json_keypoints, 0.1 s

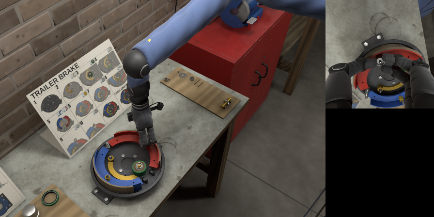R 834 -84 85, -4 6 -100, -63 77 7, 9, tips 0 -18 159, 15 14 161, -15 13 160. Base. Camera 519 645 1140, 21 -63 -74, -95 -30 -1
{"arm": {"points": [839.1, -91.6, 204.4, 843.3, -95.4, 83.6, 824.9, -73.0, 85.8], "thumb": [0.0, -17.8, 158.6], "index": [15.2, 14.3, 160.5], "middle": [-15.2, 13.4, 160.5]}, "base": [0.0, 0.0, 0.000]}

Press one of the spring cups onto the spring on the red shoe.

{"arm": {"points": [838.4, -91.1, 197.2, 839.7, -91.3, 76.8, 827.0, -75.9, 78.3], "thumb": [0.0, -8.8, 154.6], "index": [15.2, 5.3, 155.5], "middle": [-15.2, 5.2, 155.6]}, "base": [-0.1, 0.0, 0.000]}
